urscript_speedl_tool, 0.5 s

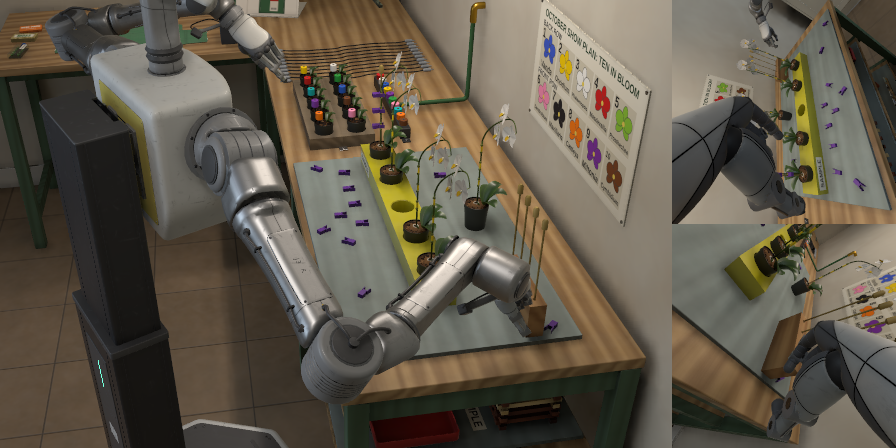R 333 1044 1264, 42 91 3, -3 -2 100, 24, tips 15 21 122, 17 76 124, 7 47 80, -11 43 71. L -176 831 1980, 39 86 31, -62 0 79, 55, tips 11 -2 134, 16 -100 135, 7 -47 80, -11 -44 71. Base. Camera 1163, -1 54 84, 100 2 0

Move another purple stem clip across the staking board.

speedl(in_tool([-0.159, 0.078, 0.140, -0.01, 0.52, -0.09]), a=5) # right
rq_move(209) # right
set_thumb([0.000, 0.006, 0.000]) # right
set_index([0.001, -0.006, -0.002]) # right
set_middle([-0.002, 0.000, 0.000]) # right
set_ring([0.002, 0.000, 0.000]) # right
speedl(in_tool([0.000, -0.001, 0.000, 0.00, 0.00, 0.00]), a=5) # left
rq_move(119) # left
set_thumb([0.000, 0.000, 0.000]) # left
set_index([0.000, 0.000, 0.000]) # left
set_middle([0.000, 0.000, 0.000]) # left
set_ring([0.000, 0.000, 0.000]) # left
set_base([0.000, 0.000, 0.000])
